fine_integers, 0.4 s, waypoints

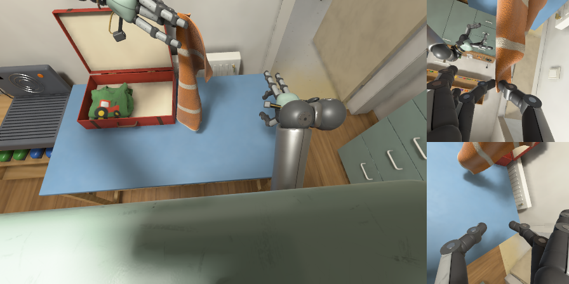R 499 -213 270, 64 34 -69, 76 -18 63, 40, tips 0 -30 145, 23 103 129, 0 28 147, -23 103 129. L 601 51 517, 5 -88 -46, 98 14 -15, 1, tips 0 9 145, 23 -78 145, 0 -9 148, -23 -78 145. Base. Head -5 64. Camera 116 -4 805, 44 -4 -90, -8 -100 0
49851,-21334,26979,19571,18601,11195,3978,0,-2952,14474,2303,10271,12913,0,2796,14657,-2303,10268,12916,60053,5052,51651,13821,17410,-10041,105,0,934,14479,2303,-7757,14501,0,-941,14802,-2303,-7763,14520,0,0,0,-828,11155

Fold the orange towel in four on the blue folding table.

49861,-21337,26977,19581,18595,11207,3945,0,-2934,14477,2303,10185,13013,0,2776,14658,-2303,10207,12927,59770,5038,51709,11492,18583,-8731,0,0,-558,13785,2303,-7807,14535,0,1672,13398,-2303,-7756,14526,-2,-7,0,-828,11155
